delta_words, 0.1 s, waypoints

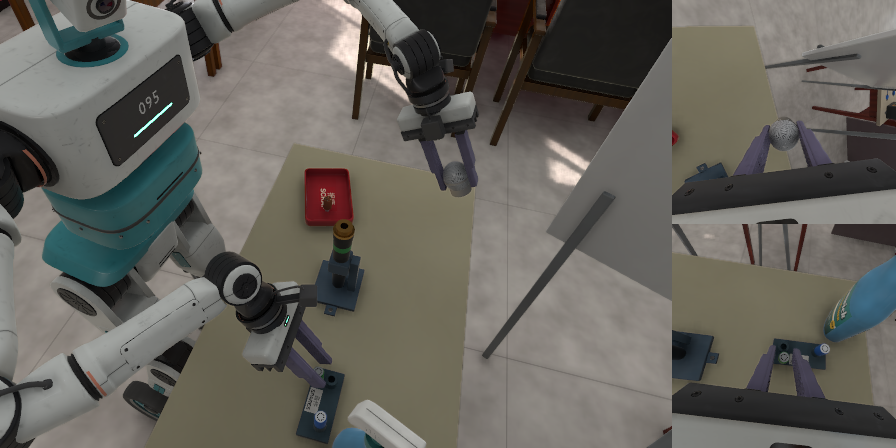R 13 746 302, 48 87 -13, -26 -1 -97, 31. L 268 596 621, 46 87 -21, 82 -50 -28, 47. Base. Camera 803, 4 76 64, 100 -5 0

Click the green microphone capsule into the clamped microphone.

R down 3 L right 0 tipaway 0 close 10 B500500500
